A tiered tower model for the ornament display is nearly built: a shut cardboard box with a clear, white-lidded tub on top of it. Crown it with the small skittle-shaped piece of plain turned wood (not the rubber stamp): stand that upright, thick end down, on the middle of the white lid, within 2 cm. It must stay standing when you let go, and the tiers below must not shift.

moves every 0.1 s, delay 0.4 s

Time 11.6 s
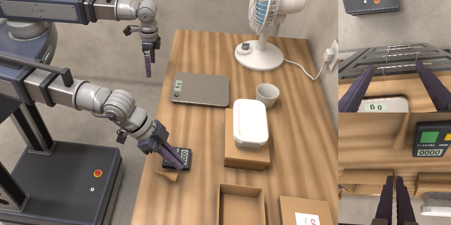C548 R507676362558580484526500596015e447626380 L483688482500600500514500599080e458626486

hold
R500499500
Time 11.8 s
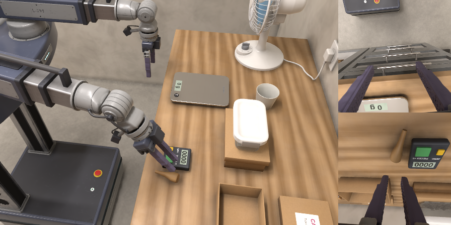C548 R504678363554583487524500597028e447626380 L483688482500600500514500599080e458626486

hold
R500499499501500500500
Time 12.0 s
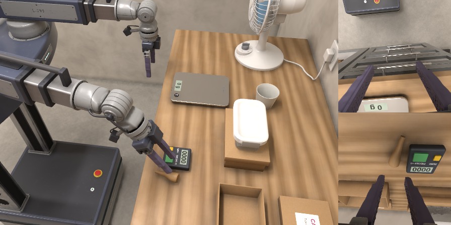C548 R503679364552585488523500597038e447626380 L483688482500600500514500599080e458626486

R502499496
R503499494
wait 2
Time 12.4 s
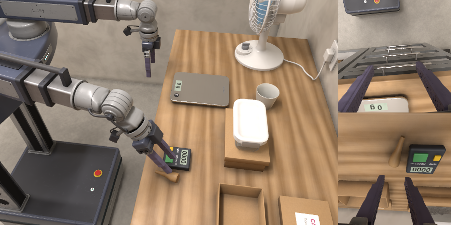C548 R503679364552585487523500597038e447626381 L483688482500600500514500599080e458626486

hold
hold
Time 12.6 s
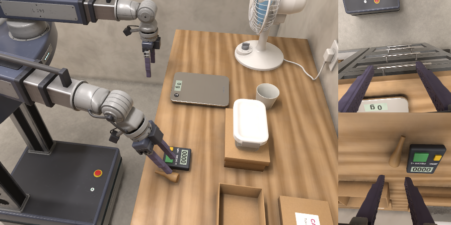C548 R503679363552585488523500597038e448626379 L483688482500600500514500599080e458626486

hold
R500503500e500504500 L500503500e500504500
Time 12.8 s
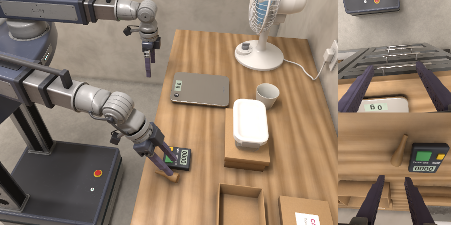C548 R503679362552585488523500597038e448626379 L483688482500600500514500599080e458626486

R500511500e500512500 L500511500e500512500
R500521500e502519500 L500521500e500519500
R500527500e503524499 L500527500e500524500
R500529501e503524499 L500529500e500524500
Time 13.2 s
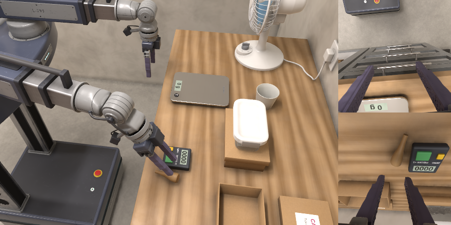C548 R504679362552585488523500597038e448626379 L483688482500600500514500599080e458626486

R500528501e502524500 L500529500e500524500
R500523500e499524500 L500525500e500524500
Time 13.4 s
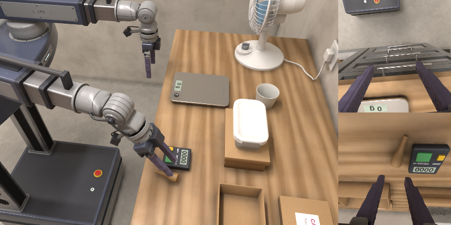C548 R504681362552585488523500597038e448627379 L483690482500600500514500599080e458627486

R500516500e496519501 L500518501e500519500
hold
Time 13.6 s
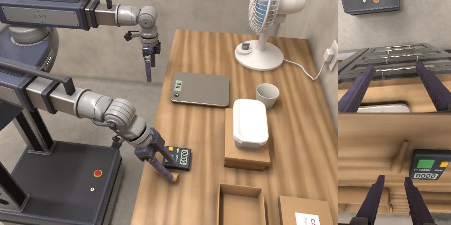C548 R504686362551585488523500597038e448632379 L483695482500600500514500599080e458632486

hold
L499498500
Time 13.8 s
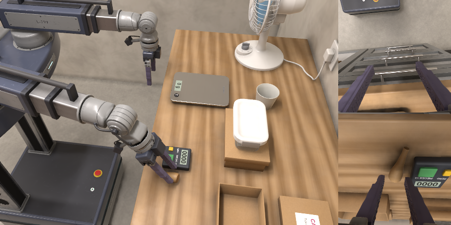C548 R504692362550586489523500597038e449640379 L483701482500600500514500599080e458640486

hold
hold
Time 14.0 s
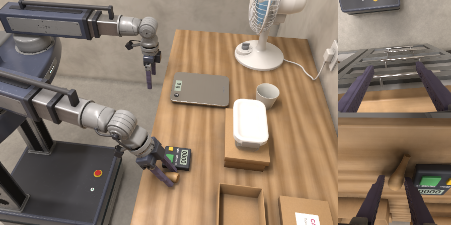C548 R504695362551585488523500597038e448642379 L483705482500600500514500599080e458642486

R500499500500500500497
hold
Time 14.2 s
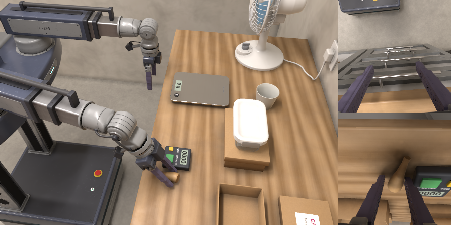C548 R504696362552585488523500597038e448642379 L483705482500600500514500599080e458642486

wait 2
R499499500500500500497
R499499500500500500497 L500499500
hold
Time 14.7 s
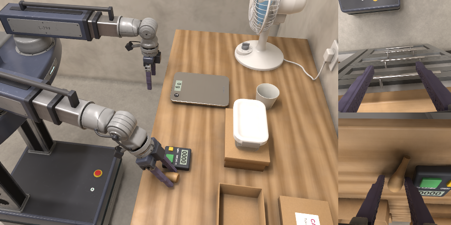C548 R504695362552585488523500597038e448642379 L483705482500600500514500599080e458642486

R500499500500500500497
hold
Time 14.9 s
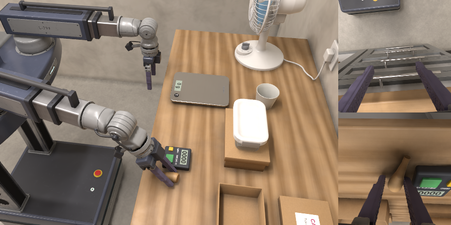C548 R504695362552585488523500597035e448642379 L483705482500600500514500599080e458642486

R500499500500500500497
hold
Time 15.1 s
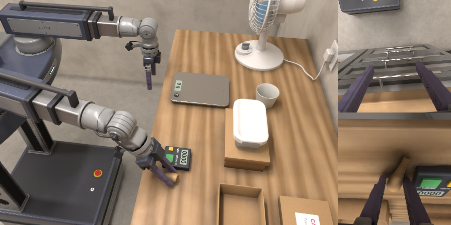C548 R503695362552585488523500597032e448642379 L483705482500600500514500599080e458642486

R500499500500500500497
R500499500500500500497
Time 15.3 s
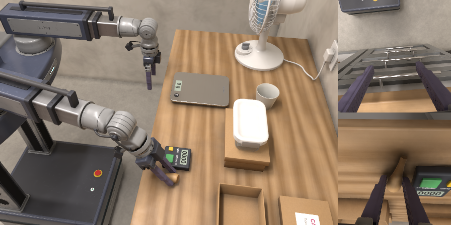C548 R503695362552585488523500597029e448642379 L483705482500600500514500599080e458642486

R500499500500500500497
hold
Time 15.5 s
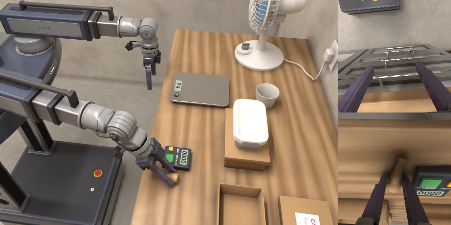C548 R504695362552585488523500597029e448642379 L483705482500600500514500599080e458642486

R500499501500500500497
hold
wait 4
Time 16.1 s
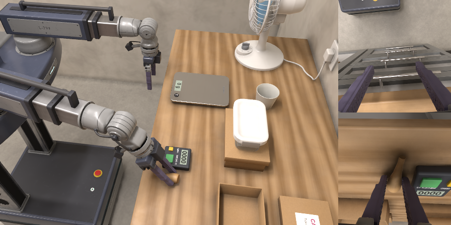C548 R504695362552585488523500597028e448642379 L483705482500600500514500599080e458642486

R500495500e500496500 L500495500e500496500
R500488500e500489500 L500488500e500489500
R499482500e500483500 L500482500e500483500
R499483500e500484500 L500483500e500484500
R500490500e500491500 Le500491500
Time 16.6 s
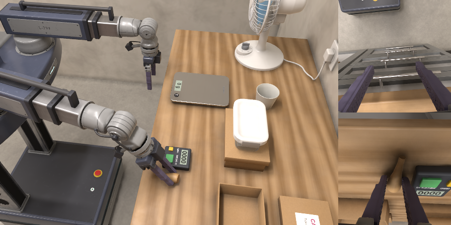C548 R504695362552585488523500597028e448642379 L483705482500600500514500599080e458642486

Re500498500 L500497500
hold
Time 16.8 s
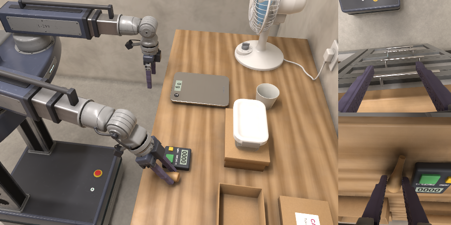C548 R504693362552585488523500597028e448640379 L483702482500600500514500599080e458640486

hold
hold
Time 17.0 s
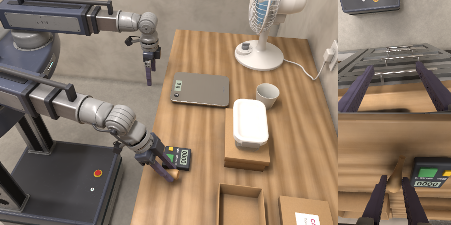C548 R503689362552585488523500597028e448637379 L483699482500600500514500599080e458637486

R500494500499501495500
R501488501499503490500
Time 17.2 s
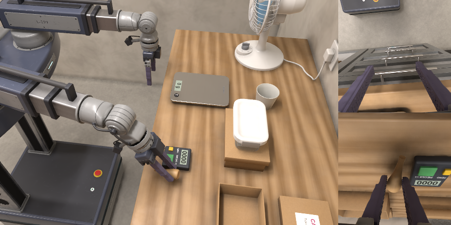C548 R504689362552585488523499597028e448636379 L483699482500600500514500599080e458636486

R502482502501506486500
R504479504503508484500
R507478505505509484500
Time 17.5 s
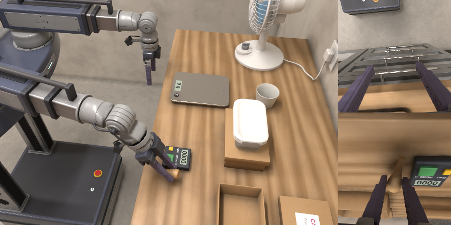C548 R504689362552585488523499597028e448636379 L483699482500600500514500599080e458636486

R508478506507510484500
R509479506510511485500
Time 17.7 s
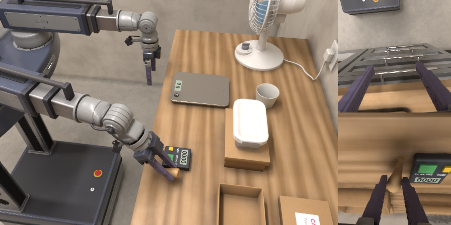C548 R504686362558580486525498597028e443636381 L483699482500600500514500599080e458636486

R509481507511511486500
R510483507512510487500
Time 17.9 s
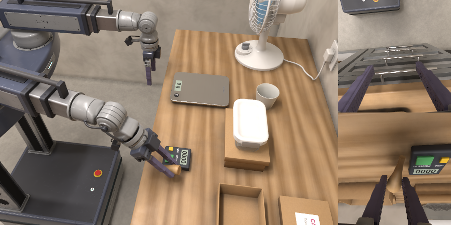C548 R505683363564575485529494595028e441636381 L483699482500600500514500599080e458636486

R511483508513510488500
R511483508513510488500
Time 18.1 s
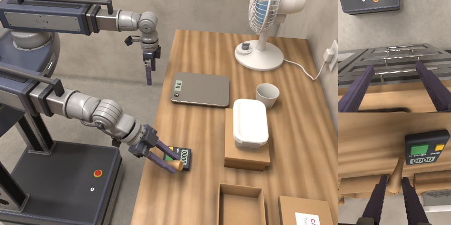C548 R506679364571568484535486593028e439636383 L483699482500600500514500599080e458636486

R512483508513509488500
R512483508514508488500
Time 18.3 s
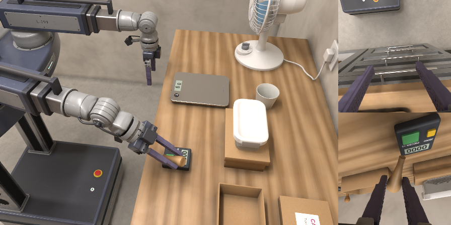C548 R508676365576563483540475588028e437636385 L483699482500600500514500599080e458636486

R513483509515508488500
R514484510515508489500
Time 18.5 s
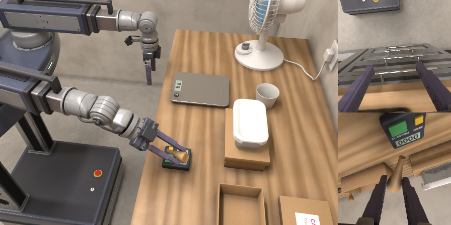C548 R510672367580558483544464582028e437636386 L483699482500600500514500599080e458636486

R515485510515507489500
R515485510516507490500
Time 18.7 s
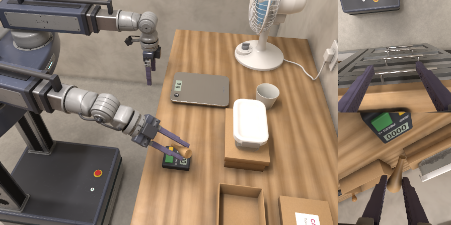C548 R513668369584551483546450574028e437636388 L483699482500600500514500599080e458636486

R515486510517507490500
R516487511517506491500
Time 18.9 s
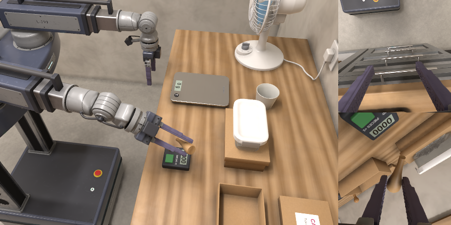C548 R515666370586547483545442567028e437636389 L483699482500600500514500599080e458636486

R516488510517505491500
R516489510518505492500
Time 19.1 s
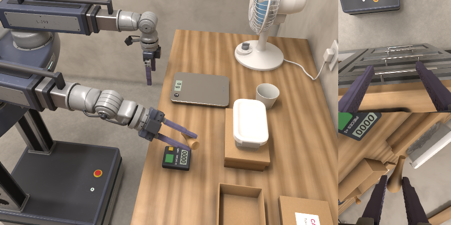C548 R518663372589543483544432558028e439636390 L483699482500600500514500599080e458636486

R516490511519505492500
R517491511519505493500
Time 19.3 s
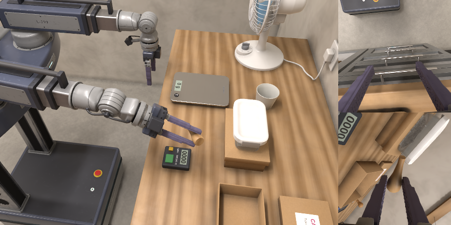C548 R522660375591538483541421545028e442636392 L483699482500600500514500599080e458636486

R516493511518505494500
R516494510519504495500
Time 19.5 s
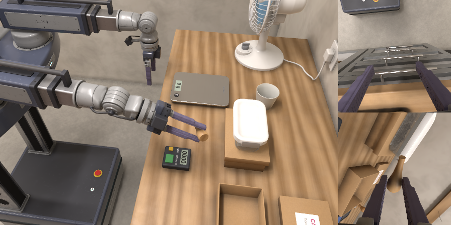C548 R526658377593534485538413533028e444636393 L483699482500600500514500599080e458636486

R517495511519504495500
R517497510519504496500
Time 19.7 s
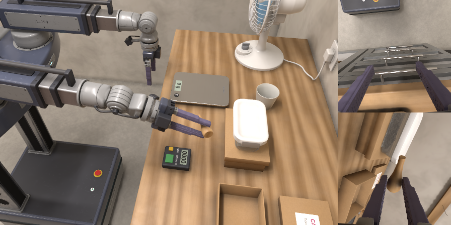C548 R529656379594532486534408519028e447636394 L483699482500600500514500599080e458636486

R517498510520504497500
R516499509520504497500
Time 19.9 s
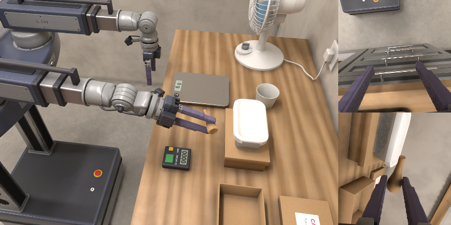C548 R532655381594530486531405506028e449636395 L483699482500600500514500599080e458636486

R516499510520504497500
R515499509519504498500
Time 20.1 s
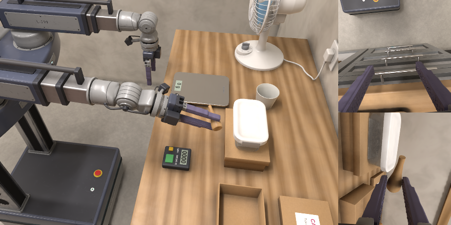C548 R535654383595529487529404496028e451636395 L483699482500600500514500599080e458636486

R515499508519504498500
R515499508520505498500
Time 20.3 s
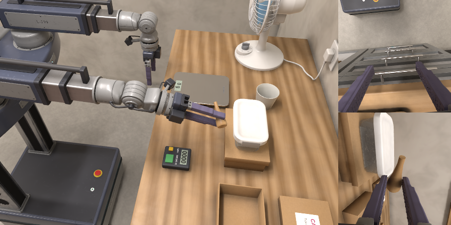C548 R539654385595528489526406478028e456636397 L483699482500600500514500599080e458636486

R515499508520505498500
R515499508520504498500
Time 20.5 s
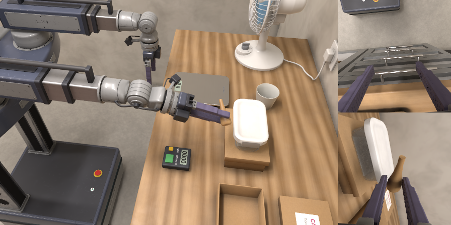C548 R543654387595528490523410464028e459636398 L483699482500600500514500599080e458636486

R514499507519504498500
R513499506519504498500
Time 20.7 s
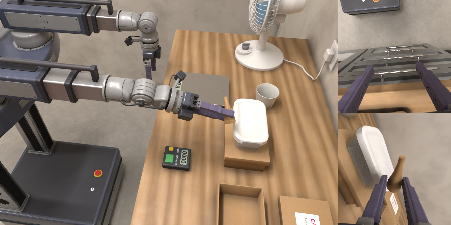C548 R546654389595528491521415452028e462636398 L483699482500600500514500599080e458636486

R512499505519505498500
R511499505520505499500
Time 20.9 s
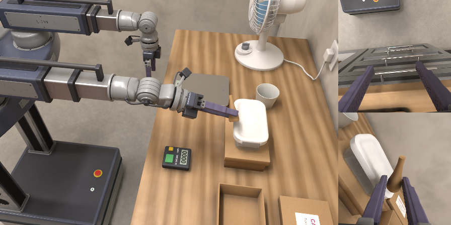C548 R548654390595528491518421442028e464636399 L483699482500600500514500599080e458636486

R511500505520505499500
R510501504520504499500
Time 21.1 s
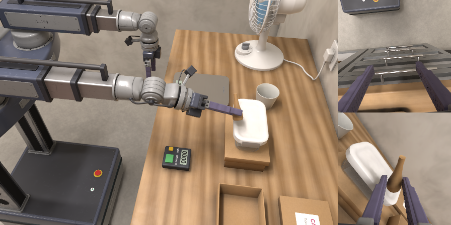C548 R552654392596528493515431429028e468636399 L483699482500600500514500599080e458636486

R510502503520505500500
R508504502519505501500
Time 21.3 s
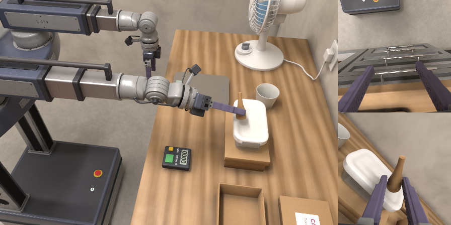C548 R554654392596528493513439422028e469636400 L483699482500600500514500599080e458636486

R508505502518505502500
R507506502516505503500
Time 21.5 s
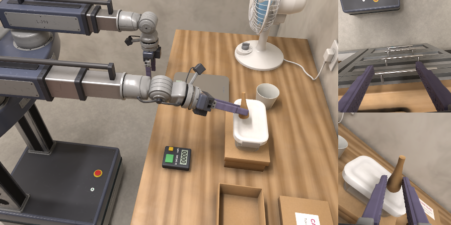C548 R557654394596529494509454412028e472636400 L483699482500600500514500599080e458636486

R506507502513504503500
R505507502508502503500
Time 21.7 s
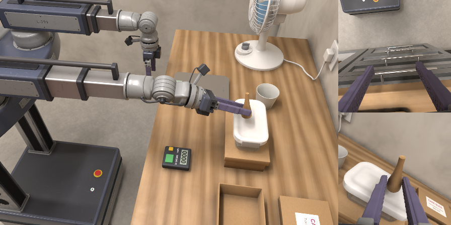C548 R558655394595529495506463407028e474636400 L483699482500600500514500599080e458636486

R504505502505501503500
R502503501
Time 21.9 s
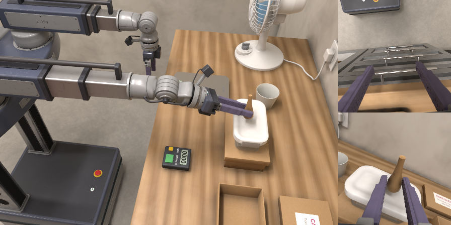C548 R560656394595532496503479402028e477636400 L483699482500600500514500599080e458636486

hold
hold
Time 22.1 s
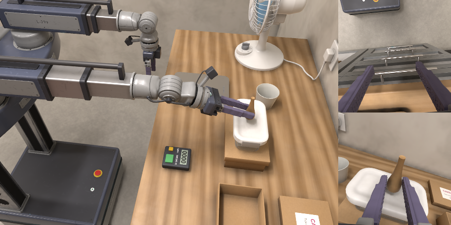C548 R561658395594534496501486401028e477636400 L483699482500600500514500599080e458636486

R500502500501501501500
R501504500501501502500
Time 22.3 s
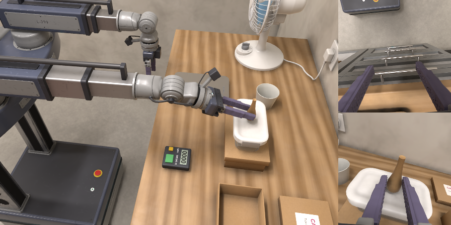C548 R562659395593536496500489401028e479636400 L483699482500600500514500599080e458636486

R502505500500500503500
R501504499
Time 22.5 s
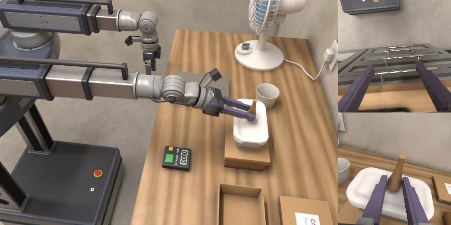C548 R562659395593537497500490400028e479636400 L483699482500600500514500599080e458636486

R500502499500500501500
R499501500500500501500
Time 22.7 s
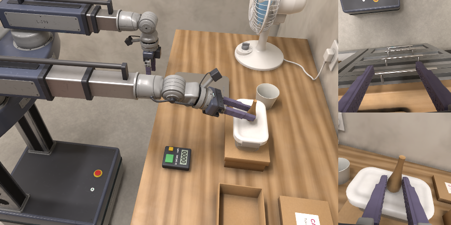C548 R562660395593538496500491400028e479636400 L483699482500600500514500599080e458636486

hold
hold
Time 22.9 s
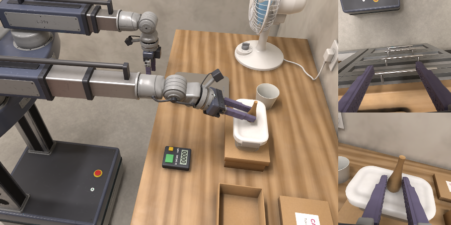C548 R563661395592540496500491400028e481636400 L483699482500600500514500599080e458636486

R500501500500500501497
R500501500500500501515
